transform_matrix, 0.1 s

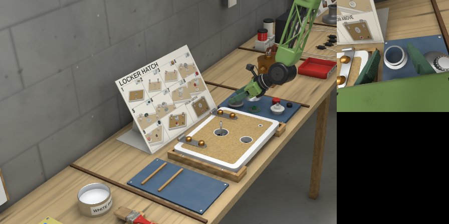R 904 -141 55, 59 -55 -59, -68 -74 1, 70. Base. Camera 1587 1500 979, -20 -85 -48, -96 27 -7
matrix: 0.436 -0.676 0.594 0.904 -0.393 -0.737 -0.550 -0.141 0.810 0.006 -0.587 0.055; gripper: 0.070
base: 0.000 0.000 0.000

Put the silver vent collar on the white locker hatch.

matrix: 0.435 -0.676 0.595 0.904 -0.393 -0.737 -0.550 -0.141 0.810 0.005 -0.586 0.045
